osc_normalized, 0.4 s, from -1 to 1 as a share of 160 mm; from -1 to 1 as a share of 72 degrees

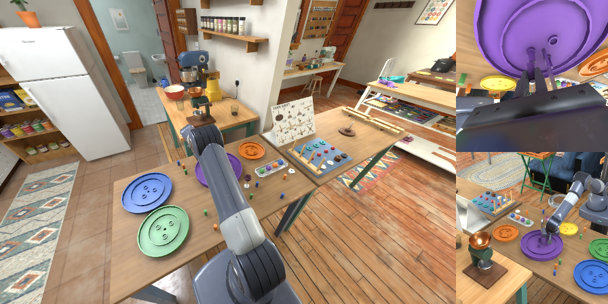R 598 -112 105, -37 -36 -86, 72 -70 -2, 14. Base. Head -30 42. Camera 15 112 749, 64 -37 -67, -49 -87 0

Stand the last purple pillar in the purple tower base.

[0.238, -0.244, -0.174, 0.006, -0.010, -0.085, 0.99, 0.000, 0.000, 0.000, 0.000, 0.000]
